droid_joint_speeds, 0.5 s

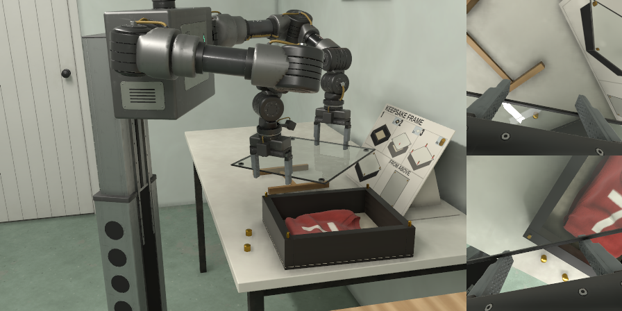R joints 84 -2 -106 117 -76 -17 -39, 342 1 154, 3 7 -100, 92 -38 0, 96. L joints 94 48 -117 102 -63 1 30, 487 349 157, -3 -8 -100, 92 -38 0, 96. Torso joints 853. Base. Camera 578 -1337 639, -24 92 -29, 97 24 -4

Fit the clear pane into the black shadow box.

[0.00, 0.01, 0.00, 0.00, 0.00, 0.00, 0.00, 0.13, 0.00, 0.00, 0.00, 0.00, 0.00, 0.00, 0.00, 0.13, 0.000, 0.000, 0.000, -0.024]
